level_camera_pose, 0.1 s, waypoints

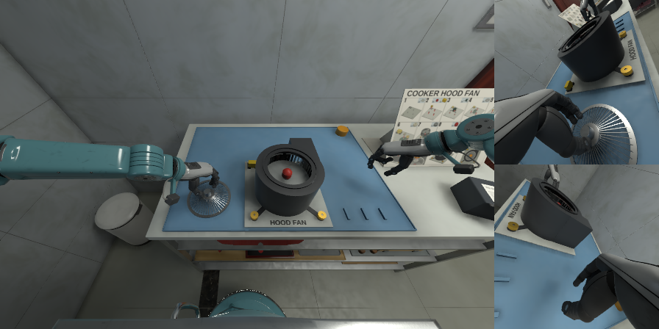R 447 429 355, 0 100 0, -78 0 62, 20, tips 15 22 124, 15 71 125, 6 43 74. L -136 464 303, 0 100 0, -71 0 -70, 35, tips 15 -22 124, 24 -72 125, 7 -72 125. Base. Head 0 49. Camera 1333, 0 75 66, 100 0 0
R612607339500600500422500562020t500500500i500500500m500500500 L466616326500600500429500430035t500500500i500500500m500500500 B500500500 E500500

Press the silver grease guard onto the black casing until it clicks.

R612607339500600500422500563019 L466619326499600499428499431028t500496500i500504500m500505500 E499501
